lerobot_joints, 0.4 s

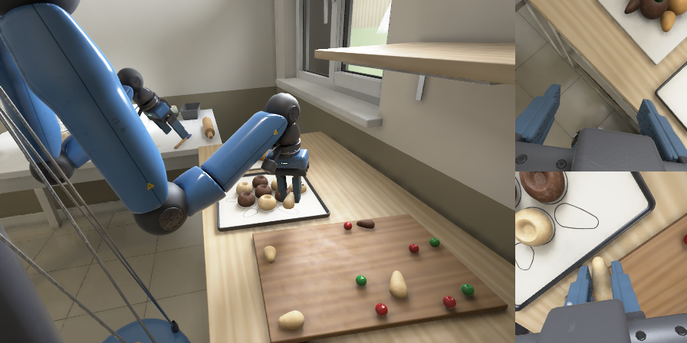R joints 5 8 111 0 -114 -34, 481 -253 88, 9 -1 -100, 47 -88 5, 25. L joints 6 -9 140 0 -100 0, 438 251 173, 52 5 -85, 10 -100 0, 94. Torso joints 680. Base. Camera 12 -675 459, 59 68 -43, 74 -67 -6
{"right_j1.pos": 5.1, "right_j2.pos": 7.9, "right_j3.pos": 110.9, "right_j4.pos": -0.4, "right_j5.pos": -113.7, "right_j6.pos": -33.8, "right_grip.pos": 27, "left_j1.pos": 5.8, "left_j2.pos": -8.7, "left_j3.pos": 140.5, "left_j4.pos": 0.1, "left_j5.pos": -100.2, "left_j6.pos": -0.1, "left_grip.pos": 100, "t1.pos": 679.8, "forward.pos": 0.0, "left.pos": 0.0, "turn_left.pos": 0.0}

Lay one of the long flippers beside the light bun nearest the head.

{"right_j1.pos": -5.5, "right_j2.pos": 19.4, "right_j3.pos": 95.1, "right_j4.pos": -0.1, "right_j5.pos": -112.8, "right_j6.pos": -18.7, "right_grip.pos": 26, "left_j1.pos": 5.9, "left_j2.pos": -8.7, "left_j3.pos": 140.5, "left_j4.pos": 0.2, "left_j5.pos": -100.2, "left_j6.pos": -0.2, "left_grip.pos": 100, "t1.pos": 679.8, "forward.pos": 0.0, "left.pos": -0.1, "turn_left.pos": 0.0}
